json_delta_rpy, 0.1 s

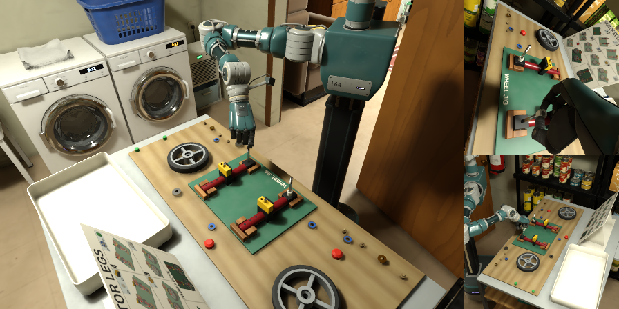R 386 -215 120, 0 0 -100, 82 57 0, 4, tips 18 33 107, 18 58 109, 6 45 63, -10 43 56, -22 42 51. Base. Camera 1060 118 703, -67 -39 -64, -47 88 -5

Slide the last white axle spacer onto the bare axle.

{"arm": {"position": {"x": 0.4, "y": -0.2, "z": -2.1}, "grip": 0.00}}
